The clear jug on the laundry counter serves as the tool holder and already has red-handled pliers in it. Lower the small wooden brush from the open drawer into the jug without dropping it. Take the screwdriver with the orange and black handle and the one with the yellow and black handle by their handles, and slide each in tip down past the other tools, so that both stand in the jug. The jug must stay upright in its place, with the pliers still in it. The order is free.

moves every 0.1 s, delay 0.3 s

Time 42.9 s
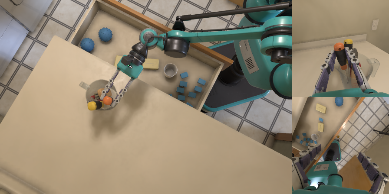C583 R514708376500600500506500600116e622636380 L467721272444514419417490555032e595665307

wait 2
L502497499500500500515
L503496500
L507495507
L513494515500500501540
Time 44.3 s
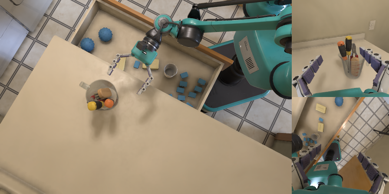C583 R514708377500600500506500600116e622636380 L484716286443514419418489556116e608654311

L524490501
L512494500
hold
hold
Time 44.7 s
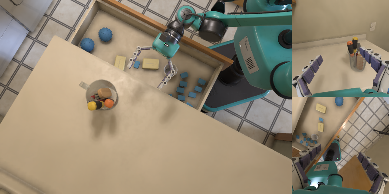C583 R514708376500600500506500600116e622636380 L500710288443515419418489556116e619647310

hold
hold
hold
hold
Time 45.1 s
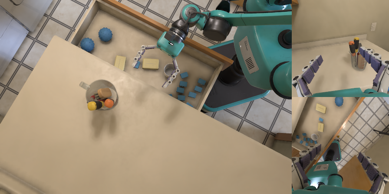C583 R514708376500600500506500600116e622636380 L502709288444514419417489555116e620646310

hold
hold
hold
hold
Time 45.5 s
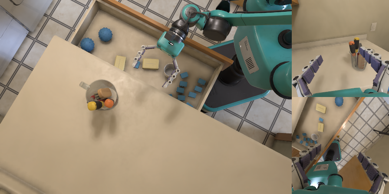C583 R514708376500600500506500600116e622636380 L502709288444514419417489555116e620646310

hold
hold
hold
hold
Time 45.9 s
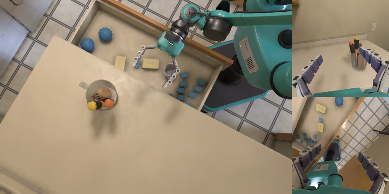C583 R514708376500600500506500600116e622636380 L502709288444514419417489555116e620646310

done
